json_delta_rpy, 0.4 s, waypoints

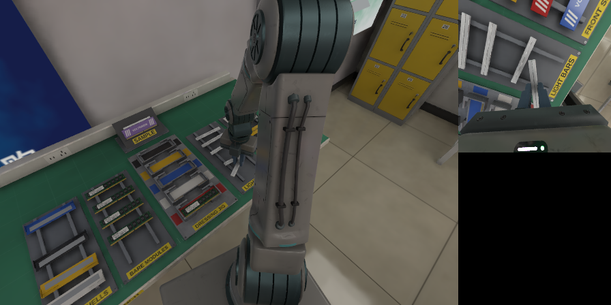R 418 -132 62, 1 -2 -100, -76 -65 1, 13. Base. Camera -7 115 674, 59 -29 -76, -44 -90 0

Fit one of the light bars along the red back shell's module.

{"arm": {"position": {"x": -12.1, "y": 53.7, "z": 3.2}, "rotation": {"roll": -1.2, "pitch": 0.8, "yaw": 41.4}, "grip": 0.06}}
